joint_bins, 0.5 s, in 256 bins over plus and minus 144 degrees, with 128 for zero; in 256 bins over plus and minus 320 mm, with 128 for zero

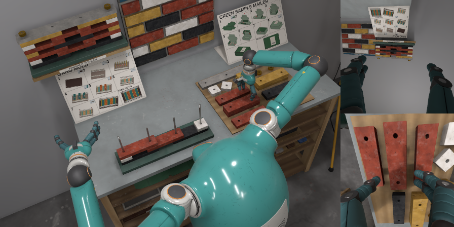R joints 91 114 -92 115 103 -74 34, 326 -486 112, 0 0 -100, 96 -28 0, 73, tips 0 -46 145, 12 44 146, -12 44 146. L joints 93 130 -62 125 -51 26 83, 433 348 460, 88 -41 -24, 42 91 0, 126, tips 0 75 145, 12 -74 147, -12 -74 147. Torso joints 476. Base. Camera -426 519 1421, 54 -37 -76, -65 -75 -10

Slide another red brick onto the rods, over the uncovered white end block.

126 127 127 128 127 131 128 126 128 130 128 128 126 128 128 126 128 128 128 128 128 128 128 128 255 128 128 128 128 128 128 128 128 128 128 128 128 128
